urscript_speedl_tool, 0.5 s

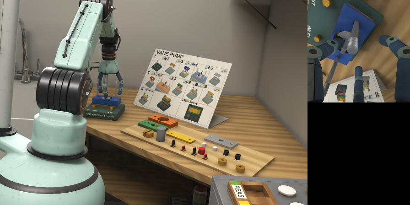R -174 467 1568, 2 100 -1, 16 0 99, 76, tips 0 -39 149, 43 25 150, -43 25 150. Base. Camera 558, 2 31 95, 100 -7 0

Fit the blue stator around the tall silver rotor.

speedl(in_tool([0.000, 0.000, 0.000, 0.00, 0.00, 0.00]), a=5)
rq_move(221)
set_thumb([0.000, 0.047, -0.021])
set_index([-0.037, -0.022, -0.002])
set_middle([0.036, -0.020, -0.002])
set_base([-0.001, 0.000, 0.000])
